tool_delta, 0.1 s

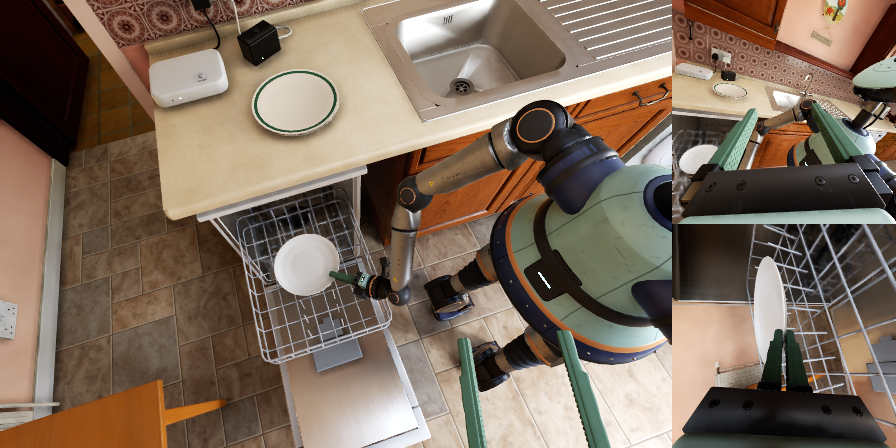R -64 1047 333, -81 44 38, 41 90 -18, 4. L 156 373 40, 2 7 100, 90 -43 1, 80. Camera 1148, -5 90 44, 100 6 0

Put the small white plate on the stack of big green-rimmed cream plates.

R499486493502500500496 L500501500
